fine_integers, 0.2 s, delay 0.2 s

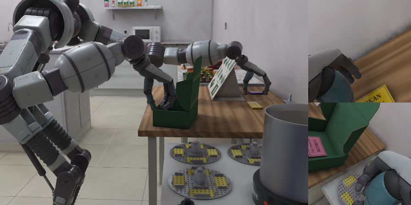R 558 -363 195, 1 0 -100, 91 41 1, 21, tips 21 37 153, 30 78 154, 6 79 154. L 1060 154 136, 3 0 -100, -100 -2 -3, 81, tips 21 -7 153, 30 -109 154, 5 -109 154. Base. Camera 596 -1488 492, -5 97 -25, 100 5 -1
55766,-36261,19459,17034,26363,95,2074,2092,3722,15297,2969,7812,15428,617,7860,15391,105984,15433,13645,-22322,21808,-261,8144,2131,-686,15333,2998,-10887,15432,545,-10854,15449,0,0,0

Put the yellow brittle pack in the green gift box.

55775,-36275,19448,17035,26365,98,2053,2107,3768,15294,2966,7776,15428,619,7815,15388,106074,15764,11681,-22316,21804,-263,7734,2131,-886,15333,2998,-10687,15432,545,-10754,15449,10,4,0
